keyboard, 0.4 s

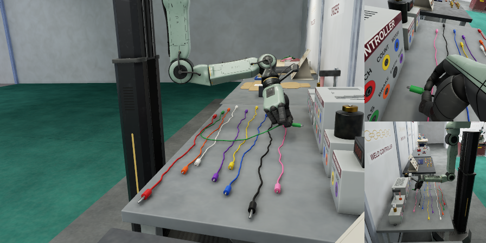R 384 315 1065, 43 89 -12, -50 12 -86, 0, tips 22 53 128, 24 73 130, 8 54 76, -14 52 67. Base. Camera 364, -1 25 97, 100 5 0

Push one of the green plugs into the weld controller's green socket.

> d40 f14 w36 q7
